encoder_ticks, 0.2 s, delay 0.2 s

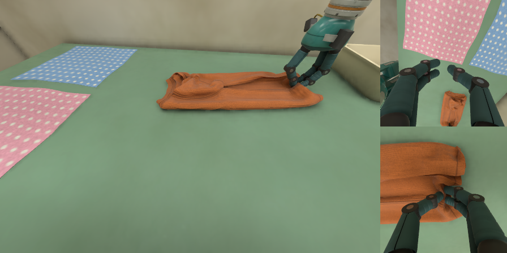R joints 76 58 -79 76 -92 73 -57, 536 -300 28, 1 0 -100, 3 -100 0, 0, tips 0 -8 143, 12 8 145, -12 8 144. L joints 99 91 -91 112 -77 79 43, 404 356 202, 0 0 -100, 100 7 0, 14, tips 0 16 146, 12 -15 147, -12 -15 147. Torso joints 482. Base. Head 0 49. Camera 186 0 235, 66 0 -75, 0 -100 0
2908,2703,1154,2911,1005,2873,1396,0,0,-8,143,12,8,145,-12,8,144,3177,3089,1010,3326,1177,2944,2539,14,0,16,146,12,-15,147,-12,-15,147,482,0,0,2048,2049,2603

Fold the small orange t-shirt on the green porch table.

2928,2717,1163,2932,1016,2898,1406,0,0,9,134,12,-6,139,-12,-5,139,3176,3088,1009,3326,1176,2943,2539,13,0,16,146,12,-15,147,-12,-16,147,482,0,0,2048,2048,2603
